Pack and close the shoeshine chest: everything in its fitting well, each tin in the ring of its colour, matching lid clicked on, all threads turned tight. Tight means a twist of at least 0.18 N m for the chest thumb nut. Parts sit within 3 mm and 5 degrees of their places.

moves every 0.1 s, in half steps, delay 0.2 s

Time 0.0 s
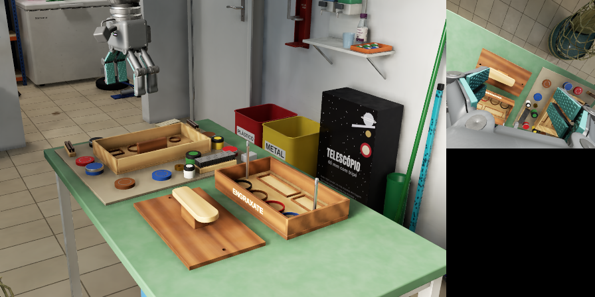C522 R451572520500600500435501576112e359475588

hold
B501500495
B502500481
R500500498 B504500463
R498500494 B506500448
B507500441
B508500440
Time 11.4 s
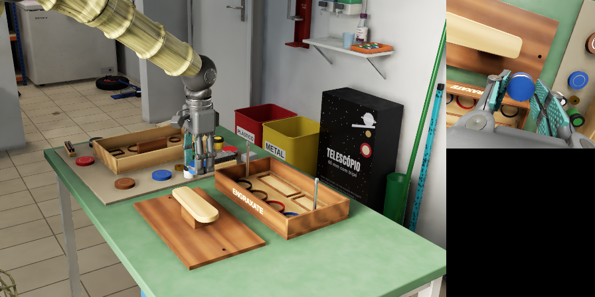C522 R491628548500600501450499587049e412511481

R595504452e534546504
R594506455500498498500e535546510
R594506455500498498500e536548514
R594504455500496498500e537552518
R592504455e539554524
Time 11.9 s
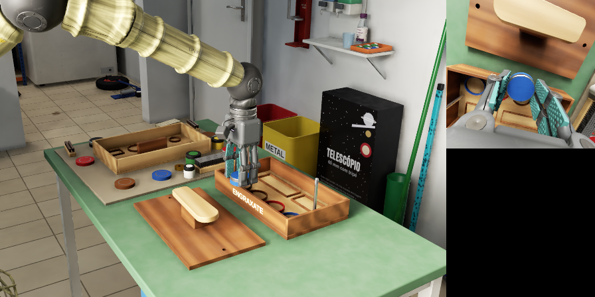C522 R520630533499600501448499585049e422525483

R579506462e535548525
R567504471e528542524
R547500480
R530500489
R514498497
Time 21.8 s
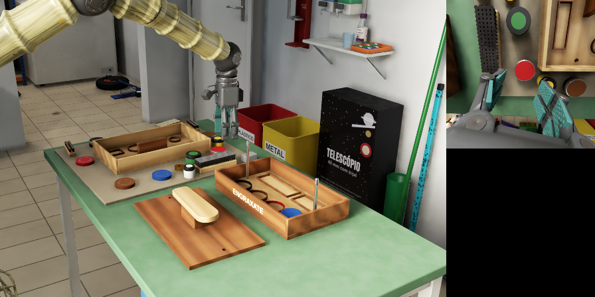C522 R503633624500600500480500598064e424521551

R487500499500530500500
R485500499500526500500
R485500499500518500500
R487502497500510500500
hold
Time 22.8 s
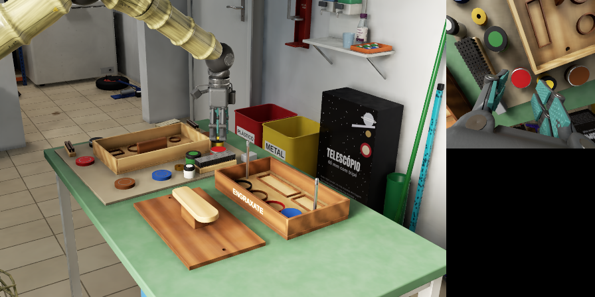C522 R498634624500600500508500600055e421517553

R500486500500516500500
R500490500498518500500
R500496500498518500500
R500500500500516500500
R498502500500518500500
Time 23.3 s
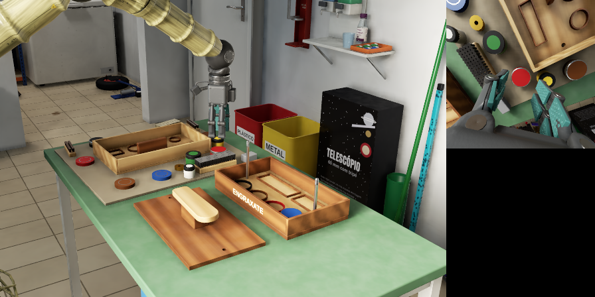C522 R498632624500600500520500598055e419515555

R498506500500522498500
R498508500500528498500
R498510500500532500500
R500510502500534500500e499502513
R502510500500534500500
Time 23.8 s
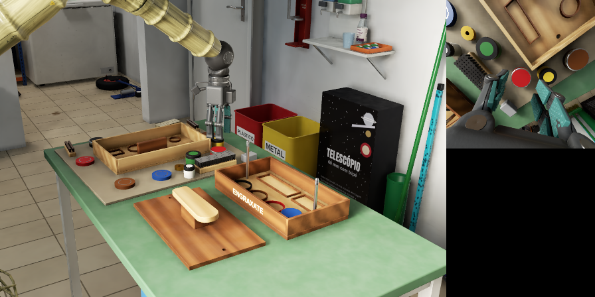C522 R498633624500600500542500591055e418514559

R500510500500534500500
R498510500500532500500
R499510502500528498500
R500510500500524498515
R500510500500518500500
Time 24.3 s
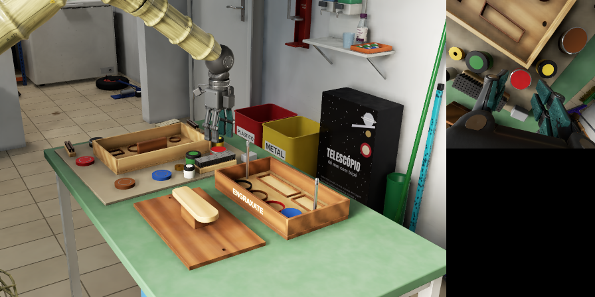C522 R498636624500600500568500573055e416514563

R498510500500510500500
R498506500500504500500
hold
R500498500
hold
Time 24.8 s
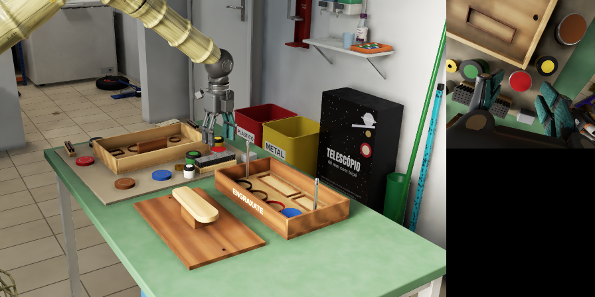C522 R498638624500600500576500565070e416515565

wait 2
R500512500
R500524500
R500534500
R500534500
R498528500
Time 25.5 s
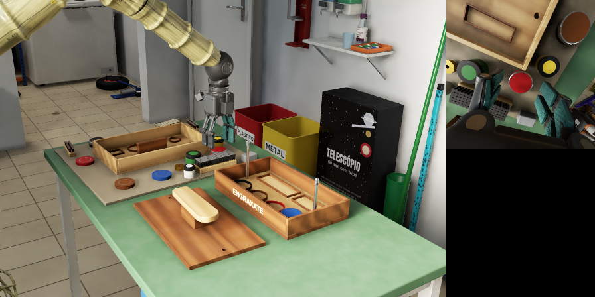C522 R498642624500600500576500565070e417517566

R500518500
hold
R500500500
R498498500500500500474
hold
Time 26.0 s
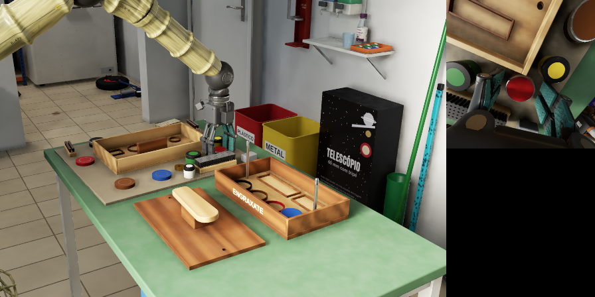C522 R498647624500600500576500565070e418520567

hold
hold
R500500500
hold
R500500500500500500491
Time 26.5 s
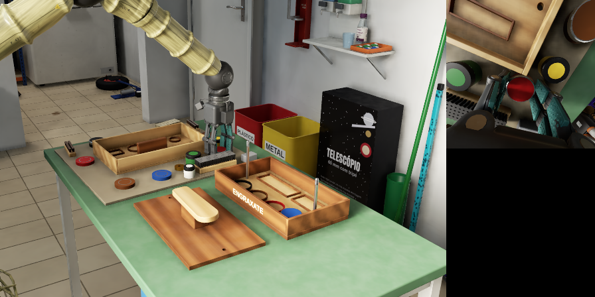C522 R498647624500600500576500565050e418520567

hold
hold
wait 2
R500484500
R500464500e493484489
R500438500e486470485
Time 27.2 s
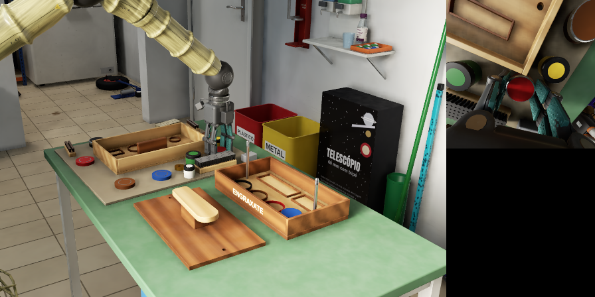C522 R498646624500600500576500565050e418519567

R500420498e479462482
R503406489500496500500e477458475
R508406473498488500500e483460463
R519418450500480500500
R528438429500472502500
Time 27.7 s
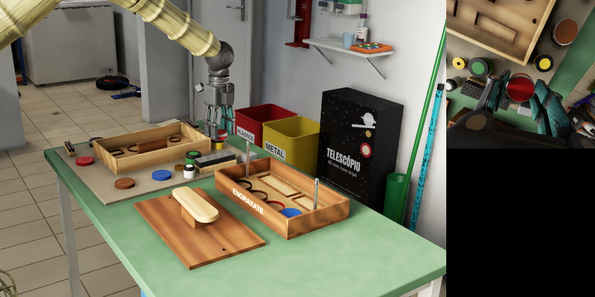C522 R498627622500600500574500567050e413509560

R532460420500468502500
R531474423500466500500
R528484427498464500500
R528488427498462500500e517508432
R530490427500464500500
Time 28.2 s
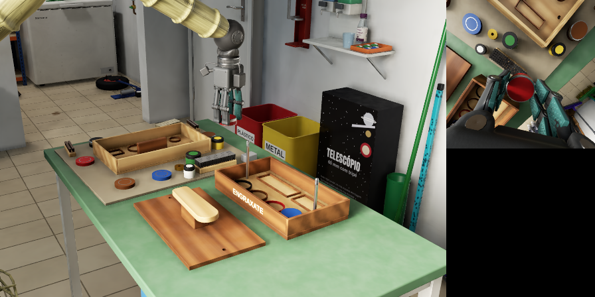C522 R507614601500600500549500587050e415505542

R529492425500464500500
R527494426500464500500
R526496430500464500500
R528496427500464500500
R529498425500464500500e514522437
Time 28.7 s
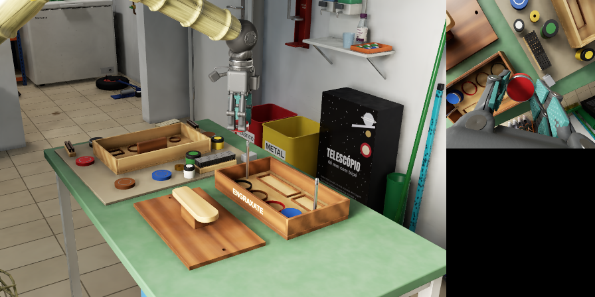C522 R515612581500600500516500599050e419508524

R528500427500464500500e514524439
R528502427500464500500e511524444
R526504430500464500500e510524448
R528506427500464500500e511526450
R529512425500464500500e511530452
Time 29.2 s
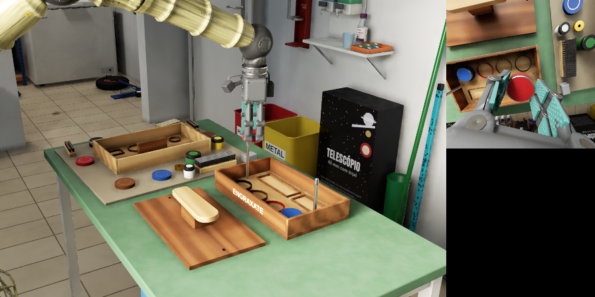C522 R522613562500600500485500599050e422515507

R531520423500464500500e511534452
R531532423500468500500e514538455
R528548427500474500500e515542459
R520560448500482498500e518542473
R510562473500490498500
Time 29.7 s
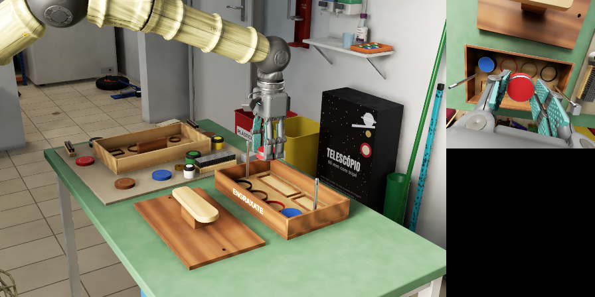C522 R531621539499600500452499588050e426525495

R502548491
R498530499498498500500
R498512500
hold
hold
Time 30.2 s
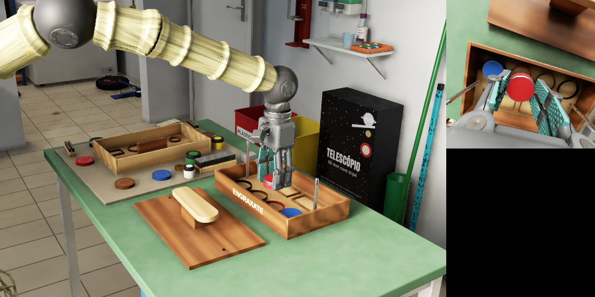C522 R532632535500600500447500585050e429531494

hold
hold
hold
R499498502
hold
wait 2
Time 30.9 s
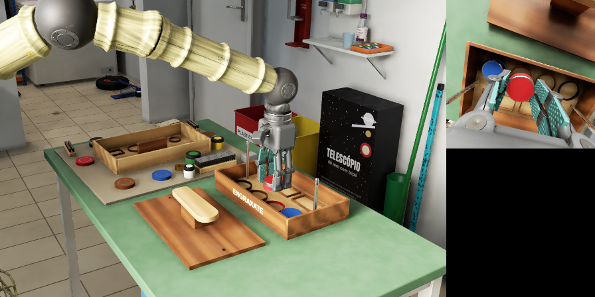C522 R532632535500600500447500585050e429530494

R498512500
R500528500
R500544500
R500550500
R498542500501500498500
R498530500
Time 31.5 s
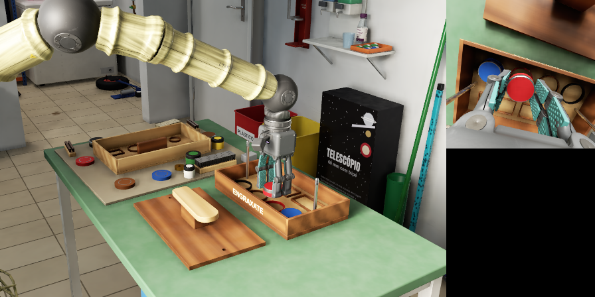C522 R532639535499600500447500585050e431534495

R498520500e507516494
R499516502
hold
R498500500
hold
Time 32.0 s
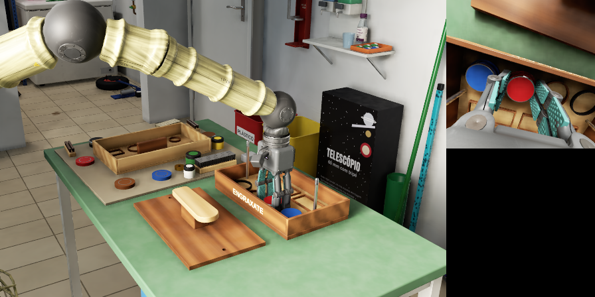C522 R532647535500600500447500585050e432537494

R500500500
R500500500500500502510
R500500500500500500508
hold
hold
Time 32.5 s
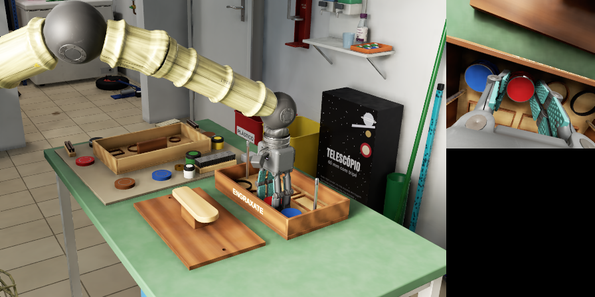C522 R533647535500600500447500585058e432537494

hold
hold
R499482502
R499460502
R497432505
R494414510500500500540
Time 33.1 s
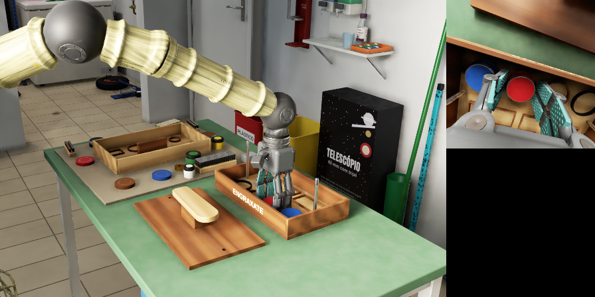C522 R533645535500600500447500585058e431535494

R490404525500500500540
R482406545498500500540e481456515
R476426570498500500532
R470448590
R464470597
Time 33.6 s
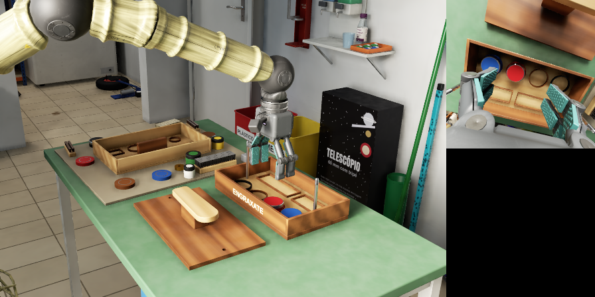C522 R530621542501600500447500585104e425523497

R463482602
R461490604e500484551
R462496606e500488551
R463502604e502490557
R463504604e501492562
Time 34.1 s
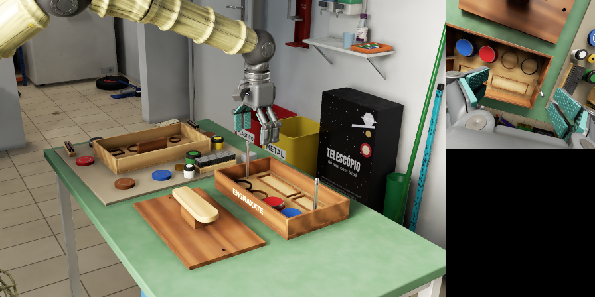C522 R520615570500600500447500585112e424516511

R461506604500498500500e501496562
R461508604
R463510604
R463512604
R462514606
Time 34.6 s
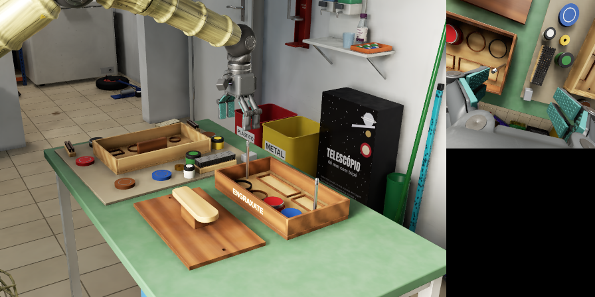C522 R510617598500600499447501585112e424515529

R463516604e500512566
R463516602e501516564
R463520602502498500500
R463520604
R463524602
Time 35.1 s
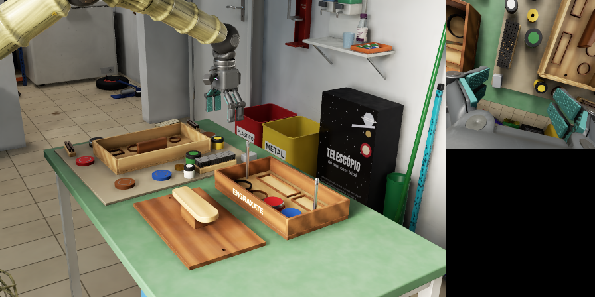C522 R500621627500600500446500584112e423518549

R464532597
R467538592e498534568
R473544575
R482548552
R490544527
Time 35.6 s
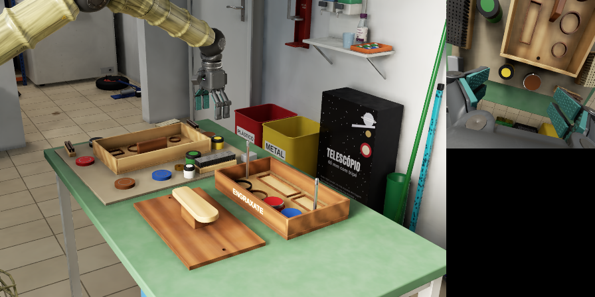C522 R490631655500600500446500584112e421526569

R497534511
R499518502
hold
hold
hold
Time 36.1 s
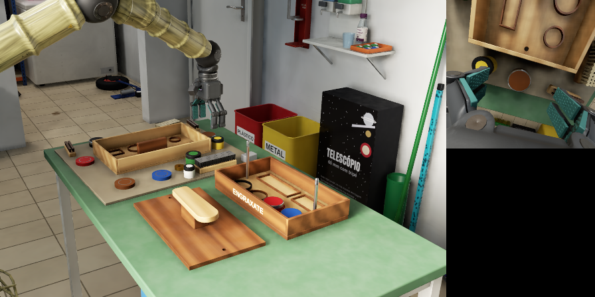C522 R489639659500600500446500584112e422530573

hold
hold
R500500498
R501500498
hold
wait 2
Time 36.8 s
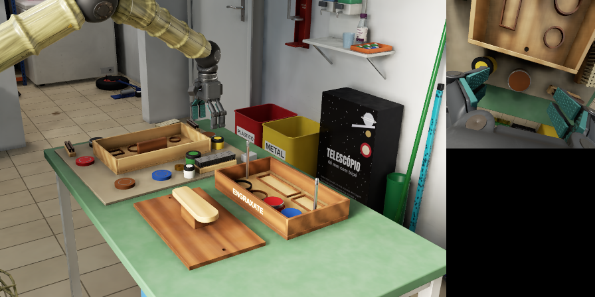C522 R489639659500600500446500584112e422530573

R498500500500500500460
R500500500500500500460
R500498500500500500461
hold
hold
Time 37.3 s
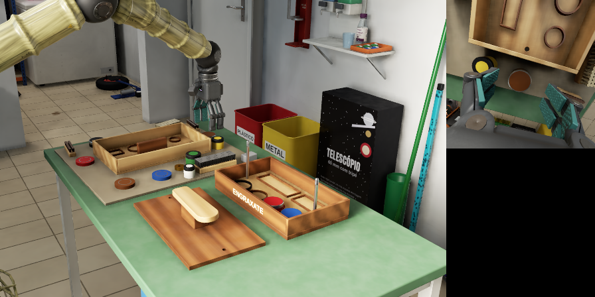C522 R489639659500600500446500584069e422530573

hold
R500506498
R499518496
R499528496
R500532498
R500530500
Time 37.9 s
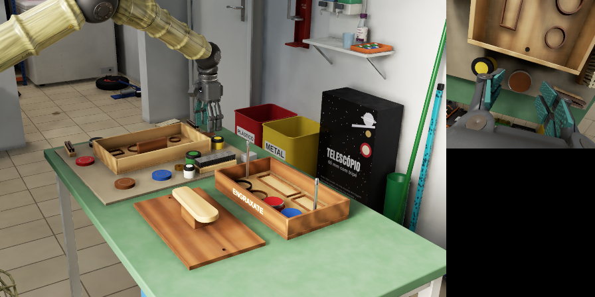C522 R489641658500600500446500584070e423531573

R500522500
R500512500
hold
hold
R498500500498500500474
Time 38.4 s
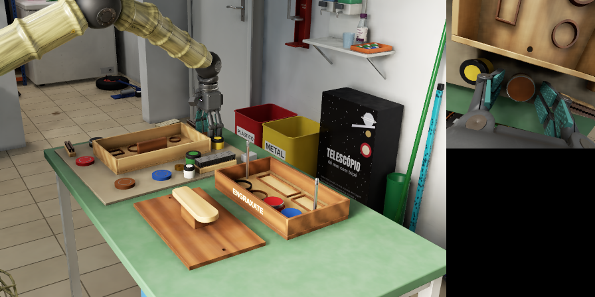C522 R489647658500600500446500584070e424534574

hold
hold
hold
hold
R500498500500500500492
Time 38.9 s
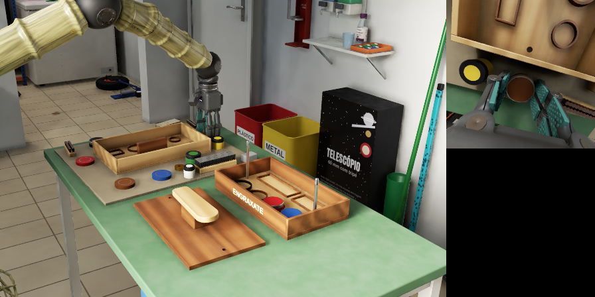C522 R489647658500600500446500584049e423534574

hold
hold
R500484500
R501466498e500486484
R504444485e499474471
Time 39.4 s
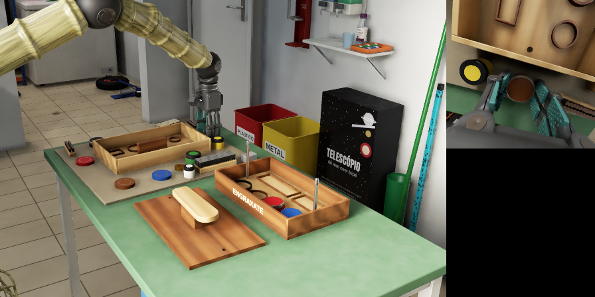C522 R489645658500600499446500584049e423533574

R510434465e495460462
R518436440
R524442422
R528454411500500502500
R529460409
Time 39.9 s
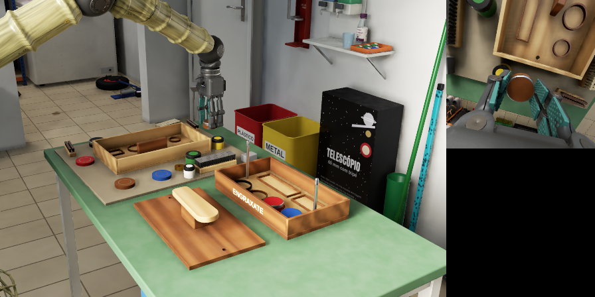C522 R493630646501600500446500584049e422523562

R531464406e504476425
R530468404e502480425
R530470402e501482428
R529472407e500484430
R531474406500502500500e498486433
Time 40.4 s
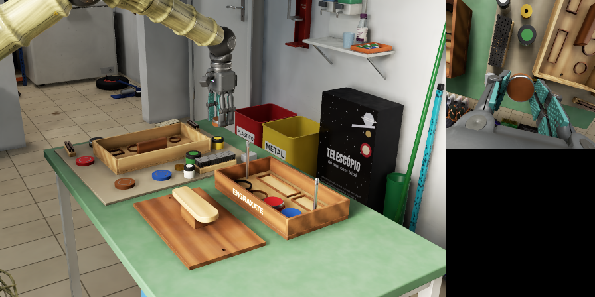C522 R501621620500600500446500584049e423516541

R530476404e499490435
R530478402e499492435
R530480402e497494437
R532480404e497498437
R530482404e498502439
